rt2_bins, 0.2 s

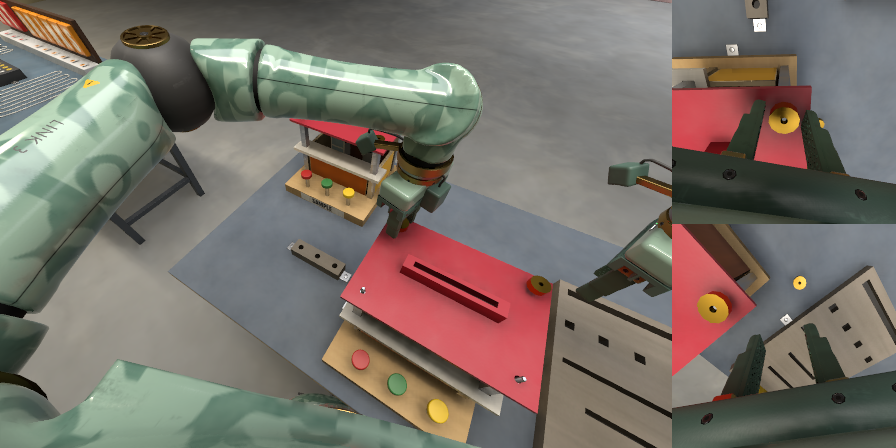R 366 -320 245, 1 0 -100, 69 -72 0, 40. L 434 -45 225, 0 1 -100, 82 -57 0, 37. Base. Camera 147 14 585, 59 12 -80, 19 -98 0

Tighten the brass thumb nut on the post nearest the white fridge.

0 128 128 128 128 128 128 163 128 128 128 128 128 217 169 128 128 128
